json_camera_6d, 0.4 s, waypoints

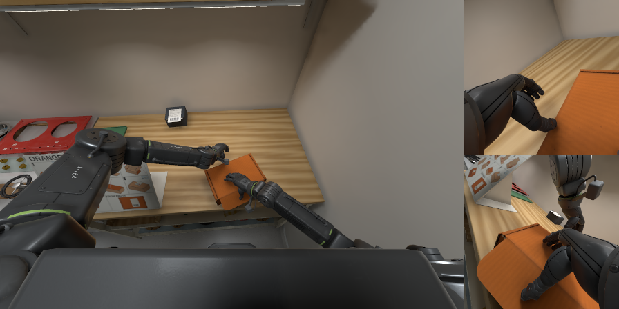R 4 152 689, -34 47 81, -61 -77 20, 81, tips 12 -14 101, 17 92 102, 3 94 103, -11 93 101, -24 91 83. L -31 10 765, 27 47 84, -16 88 -44, 51, tips 13 -8 104, 18 -72 105, 3 -71 105, -10 -73 102, -23 -74 91. Base. Head 0 56. Camera 1591, 0 -56 -83
{"right": {"position": [0.004, 0.152, 0.689], "rotation": [-0.722, 0.427, -0.545, -0.605, -0.771, 0.198], "gripper": 0.081, "thumb": [0.012, -0.014, 0.101], "index": [0.017, 0.092, 0.102], "middle": [0.003, 0.094, 0.103], "ring": [-0.011, 0.093, 0.101], "little": [-0.024, 0.091, 0.083]}, "left": {"position": [-0.031, 0.010, 0.765], "rotation": [0.948, 0.015, -0.319, -0.163, 0.882, -0.442], "gripper": 0.051, "thumb": [0.013, -0.008, 0.104], "index": [0.018, -0.072, 0.105], "middle": [0.003, -0.071, 0.105], "ring": [-0.010, -0.073, 0.102], "little": [-0.023, -0.074, 0.091]}, "base": [0.000, 0.000, 0.000], "head": [0.002, 0.977]}

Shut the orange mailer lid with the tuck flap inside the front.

{"right": {"position": [0.010, 0.162, 0.683], "rotation": [-0.698, 0.447, -0.560, -0.603, -0.788, 0.121], "gripper": 0.081, "thumb": [0.013, -0.011, 0.102], "index": [0.017, 0.092, 0.102], "middle": [0.003, 0.086, 0.105], "ring": [-0.010, 0.092, 0.101], "little": [-0.024, 0.091, 0.083]}, "left": {"position": [-0.030, 0.013, 0.772], "rotation": [0.947, 0.016, -0.321, -0.163, 0.886, -0.434], "gripper": 0.052, "thumb": [0.012, -0.007, 0.105], "index": [0.018, -0.072, 0.105], "middle": [0.003, -0.072, 0.105], "ring": [-0.010, -0.073, 0.102], "little": [-0.023, -0.074, 0.091]}, "base": [0.000, 0.000, 0.000], "head": [0.002, 0.977]}
